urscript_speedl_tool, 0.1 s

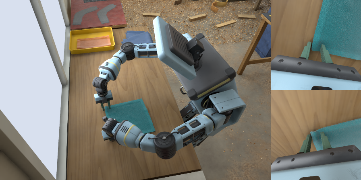R -197 1183 879, 11 97 -19, 96 -5 28, 31. L -134 1183 651, -2 98 22, 96 -5 29, 31. Base. Camera 1198, 0 75 66, 100 0 0

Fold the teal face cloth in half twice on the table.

speedl(in_tool([0.002, 0.015, 0.000, -0.05, 0.02, 0.02]), a=5) # right
rq_move(197) # right
speedl(in_tool([0.000, 0.015, 0.000, -0.06, -0.01, -0.01]), a=5) # left
rq_move(198) # left
set_base([0.000, 0.000, 0.00])
